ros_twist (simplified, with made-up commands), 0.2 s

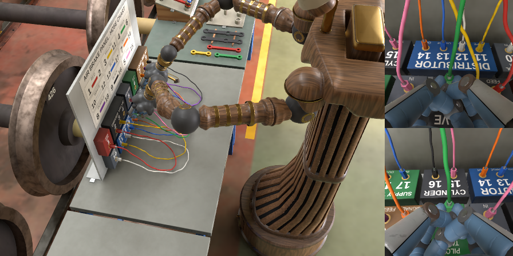R 849 -98 205, 48 4 -88, 62 70 36, 0, tips 0 28 134, -29 2 101, 4 16 175, -15 -4 174. L 848 96 204, 47 -2 -88, -64 69 -35, 0, tips 0 -28 134, -29 -2 101, 4 -16 174, -17 4 175. Base. Camera 221 1337 1705, 17 -62 -77, -98 -22 -4

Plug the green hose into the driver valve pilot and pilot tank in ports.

right_twist: {linear: {x: 0.029, y: 0.002, z: -0.004}, angular: {x: 0.00, y: -0.19, z: 0.06}}
right_gripper: {position: 0.000}
right_thumb: {thumb_x: 0.000, thumb_y: 0.000, thumb_z: 0.000}
right_index: {index_x: 0.000, index_y: 0.000, index_z: 0.000}
right_middle: {middle_x: 0.000, middle_y: 0.000, middle_z: 0.000}
right_ring: {ring_x: 0.000, ring_y: 0.000, ring_z: 0.000}
left_twist: {linear: {x: 0.028, y: 0.000, z: -0.004}, angular: {x: 0.00, y: -0.21, z: 0.11}}
left_gripper: {position: 0.000}
left_thumb: {thumb_x: 0.000, thumb_y: 0.000, thumb_z: 0.000}
left_index: {index_x: 0.000, index_y: 0.000, index_z: 0.000}
left_middle: {middle_x: 0.000, middle_y: 0.000, middle_z: 0.000}
left_ring: {ring_x: 0.000, ring_y: 0.000, ring_z: 0.000}
cmd_vel: {linear: {x: 0.000, y: 0.000}, angular: {z: 0.00}}
